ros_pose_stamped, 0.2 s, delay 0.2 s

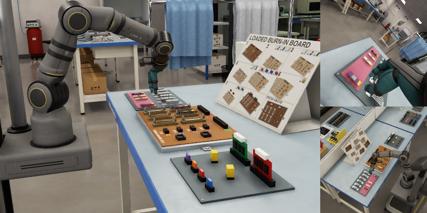R 440 127 871, 0 0 -100, 0 100 0, 21, tips 12 23 104, 18 56 105, 3 57 106. Base. Camera 119 -1230 1185, 24 94 -26, 97 -25 -3
pose: {position: {x: 0.4396, y: 0.1267, z: 0.8708}, orientation: {x: 0.001, y: 1.000, z: 0.002, w: 0.000}}
gripper: {position: 0.0211}
thumb: {thumb_x: 0.0121, thumb_y: 0.0225, thumb_z: 0.1044}
index: {index_x: 0.0177, index_y: 0.0558, index_z: 0.1055}
middle: {middle_x: 0.0033, middle_y: 0.0567, middle_z: 0.1056}
base: {forward: 0.0000, left: 0.0000, turn_left: 0.000}

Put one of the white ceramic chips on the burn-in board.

pose: {position: {x: 0.4123, y: 0.2229, z: 0.8574}, orientation: {x: -0.006, y: 1.000, z: 0.001, w: 0.000}}
gripper: {position: 0.0214}
thumb: {thumb_x: 0.0114, thumb_y: 0.0221, thumb_z: 0.1045}
index: {index_x: 0.0177, index_y: 0.0557, index_z: 0.1055}
middle: {middle_x: 0.0032, middle_y: 0.0563, middle_z: 0.1055}
